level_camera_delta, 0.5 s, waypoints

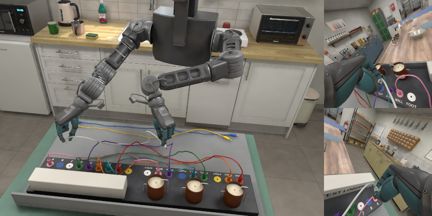R -350 706 753, -13 97 -21, -78 -23 -58, 2, tips 15 35 124, 16 58 125, 7 45 62, -10 43 56. L 26 697 739, 4 98 -19, -57 18 80, 0, tips 13 -37 123, 22 -57 125, 6 -45 62, -10 -43 56. Base. Camera 899, 2 59 81, 100 -3 0

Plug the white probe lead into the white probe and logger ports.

R498556481475521472498t503512496i502488495m500499501r500499501 L438550468485482533500t511480492i498521490m500500500r500501501 B500500500
